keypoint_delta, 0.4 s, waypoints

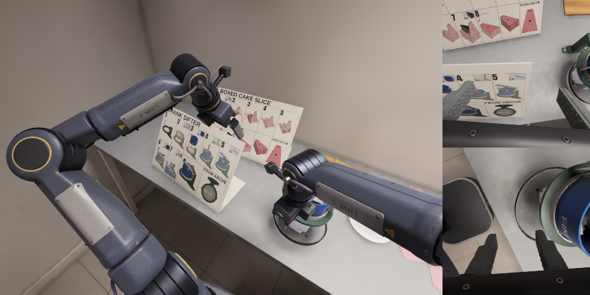R 191 522 287, 11 99 9, 76 -14 63, 50. L 13 367 504, 35 87 35, 70 0 -71, 110. Base. Head 35 42. Camera 722, 0 67 74, 100 0 0

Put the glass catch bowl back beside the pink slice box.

R502511501500501499500501500 L500500500 B500500500
